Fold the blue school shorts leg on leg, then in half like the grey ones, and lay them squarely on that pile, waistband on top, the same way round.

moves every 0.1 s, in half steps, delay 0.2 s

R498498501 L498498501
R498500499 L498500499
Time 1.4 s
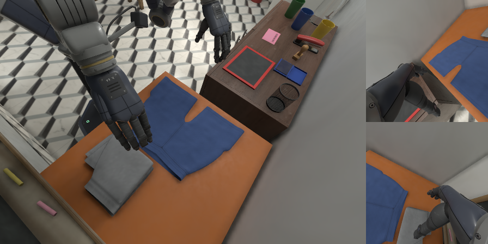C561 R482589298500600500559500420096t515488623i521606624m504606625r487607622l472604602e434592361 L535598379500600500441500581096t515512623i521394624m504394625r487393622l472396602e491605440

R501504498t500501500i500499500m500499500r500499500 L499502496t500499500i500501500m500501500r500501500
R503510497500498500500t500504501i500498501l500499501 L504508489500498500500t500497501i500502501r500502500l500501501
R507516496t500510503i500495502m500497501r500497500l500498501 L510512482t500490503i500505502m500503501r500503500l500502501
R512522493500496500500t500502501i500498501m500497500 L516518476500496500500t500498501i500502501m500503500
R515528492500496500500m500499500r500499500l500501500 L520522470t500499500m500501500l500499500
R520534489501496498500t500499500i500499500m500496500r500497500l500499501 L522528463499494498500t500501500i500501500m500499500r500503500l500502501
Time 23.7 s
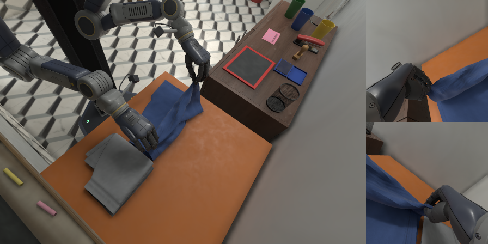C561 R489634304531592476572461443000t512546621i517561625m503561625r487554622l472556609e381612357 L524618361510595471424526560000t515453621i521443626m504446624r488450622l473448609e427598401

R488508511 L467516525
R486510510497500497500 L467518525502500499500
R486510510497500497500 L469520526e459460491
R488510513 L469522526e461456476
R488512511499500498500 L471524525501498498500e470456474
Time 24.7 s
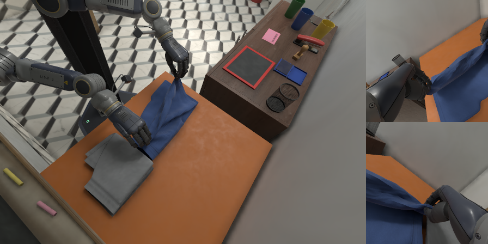C561 R483639308536589473570455445000t512546621i517561625m503561625r487554622l472556609e369610351 L508630373512596474424526560000t515453621i521443626m504446624r488450622l473448609e408577396

R492510506 L481526515e490482497
R492510506499500498500 L483526514e495488496
R492510506 L486524512e495492503
R494510506498500499500 L486522510501500498500e494494506
R496508505 L489520509e496496499
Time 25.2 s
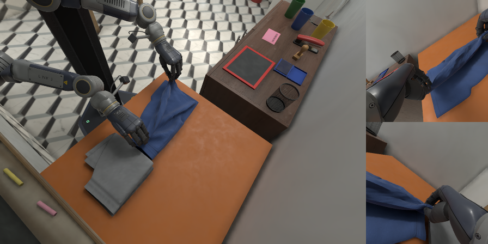C561 R481642310537589472570454445000t512546621i517561625m503561625r487554622l472556609e365609349 L503636377513596475424526560000t515453621i521443626m504446624r488450622l473448609e406574396

R497508503 L491520508502500499500e502498492
R497506503 L493518508e502498492
R497506503 L494516506
R497506503 L494516505
R498506501 L494514505
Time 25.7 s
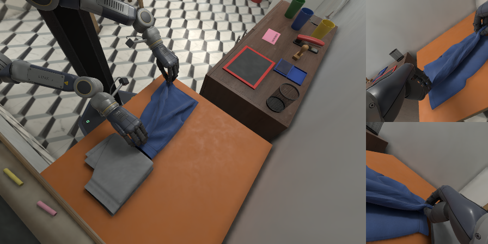C561 R480645311537588471570453445000t512546621i517561625m503561625r487554622l472556609e365609349 L501642379514596477424526560000t515453621i521443626m504446624r488450622l473448609e406573395

R498504501 L496512505
R498504501 L499510504
R498504501 L499510504502498499500
R499504502 L499508504
L499504502
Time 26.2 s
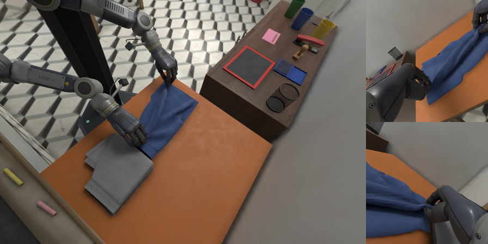C561 R480646311537588471570453446000t512546621i517561625m503561625r487554622l472556609e364609348 L500646379514596477424526560000t515453621i521443626m504446624r488450622l473448609e406574397

hold
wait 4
R500500500 L501500502
hold
hold
hold
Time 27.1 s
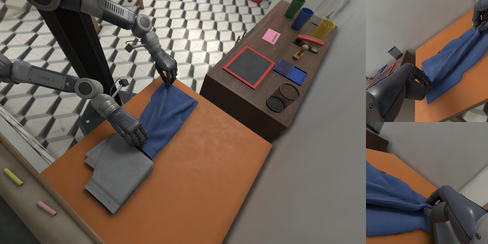C561 R480647311537588471570453446000t512546621i517561625m503561625r487554622l472556609e364609349 L500647379515596478424526560000t515453621i521443626m504446624r488450622l473448609e406574396

R500498500501500502500t507527485i502478491m502488495 Lt505473484i498521490m500508497r500499500l500499500
R500498500505500506500t505512494i502486495m501492497r500502500l500503500 L499500504503500503500t503488494i499512495m500503499r500495500l499496500
R499496502506500508500t503494502i503496499m501498499r500505500l500506500 L499500504505500504500t500507502i499500499m500496501r500492500l499491500
R499496502508500509500t503486503i504500500m501501500r500507500l500507500 L499498502505500504500t499513503i498497500m500495501r500492500l500492500
R499496502508500509500t502485503i503502500m501502500r500507500l500507500 L498498501505500504500t499518503i498494499m500492501r500491500l500493500
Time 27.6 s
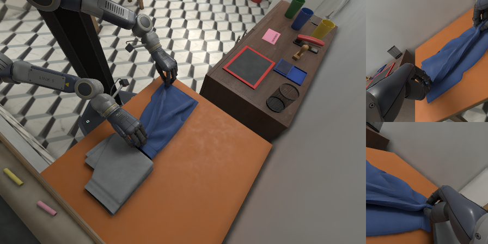C561 R480647311533591474572459444004t514542622i519560625m504561626r487557622l472560609e365610349 L500647380513597480423523560000t515456622i522442625m504443625r488444622l472442609e406574396

R501498502509500511500t501487502i503504500 L497498503505500504500t500513502i499495500m500495501r500495500
R499498502509502513500t500493501i501504500m500503500r500504500l500504500 L497500503506500506500i499494500m500495500r500494500l500494500
R499498504509500511500t500497500i500504500m500503500r500503500l500503500 L498500501506500506500t500503500m500497500r500496500
R499498502509500511500i499503500m500503500r500503500l500504500 L497498503507500504500t500502500i500496500m500496500r500496500l500495500
R499498502510500514500t500499500i500503500m500503500r500503500l500504500 L495498503507500504500t500503500i500497500m500497500r500496500l500496500
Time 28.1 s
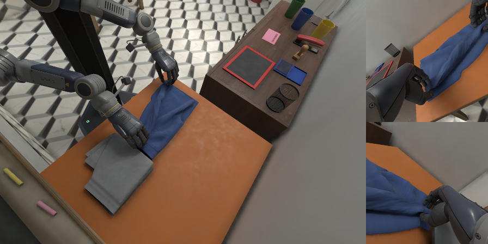C561 R479647311524595481575470441022t515527625i521564625m504564626r487565622l472566609e370611351 L499647380509599485423516561020t515471625i521436625m504436625r488436622l472434609e407573393

R497498503510500514500t500498500i500503500m500503500r500503500 L495500503509500505500t500503500i500497500m500496500r500496500l500496500
R497498503510500514500t500497500i500503500m500504500r500504500l500503500 L497500503509498505500t500504500i500497500m500497500r500496500l500496500
R497498503510500514500t500497500i500503500m500504500r500504500l500503500 L496498505507498504500t500504500i500497500m500497500r500497500l500497500
R497498503510500514500t500497500i500503500l500503500 L494498505506500506500i500497500m500497500r500497500l500497500
R497498503509500511500t500497500i500504500m500503500r500503500l500503500 L494500505506500506500t500503500i500497500m500497500r500497500l500497500
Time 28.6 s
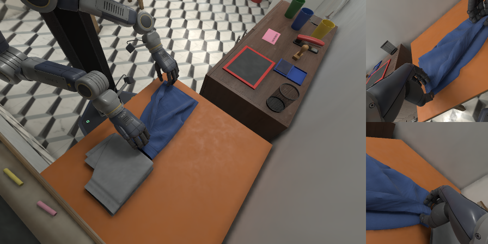C561 R478647312510599492578487439030t515524625i521569625m504570626r487570622l472572609e378612355 L498647381504600494421507561030t515476624i521431625m504431625r487430622l472428609e407571388

R497498503509500511500t500497500 L494500505507500504500
R497500503509500511500 L496500505508500502500t500502500e506490481
R497500503507500511500 L497498503506500502500i500499500m500499500
hold
hold
